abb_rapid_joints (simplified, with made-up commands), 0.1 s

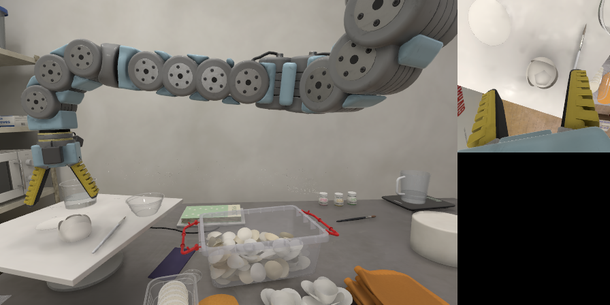R joints -44 33 -29 2 8 -34 69, 135 665 239, 0 0 -100, 56 -83 0, 91. Torso joints 320. Base. Camera -291 178 410, 97 21 -14, 21 -98 -4
MoveAbsJ [-43.8,33.1,-29.3,1.6,8.1,-33.7,69.4], v10, fine, tool0;
g_MoveTo 91.3;
Set_torso [320.2];
Set_base [0.0,0.0,0.0];

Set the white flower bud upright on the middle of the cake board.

MoveAbsJ [-41.0,32.9,-31.1,1.6,7.8,-33.4,62.9], v150, fine, tool0;
Set_base [-0.2,0.0,0.0];
